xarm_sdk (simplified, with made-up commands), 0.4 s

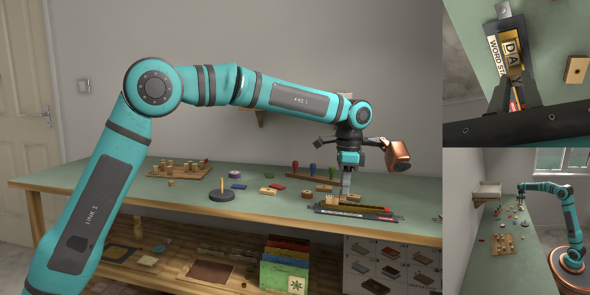R 489 -695 870, 0 1 -100, 100 -8 0, 19. Base. Camera -366 -519 1163, 95 22 -20, 23 -97 -1
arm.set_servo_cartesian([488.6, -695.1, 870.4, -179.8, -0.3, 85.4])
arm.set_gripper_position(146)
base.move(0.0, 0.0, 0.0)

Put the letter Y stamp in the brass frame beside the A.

arm.set_servo_cartesian([488.3, -695.2, 863.8, -179.9, -0.1, 84.7])
arm.set_gripper_position(0)
base.move(-0.1, 0.1, 0.0)
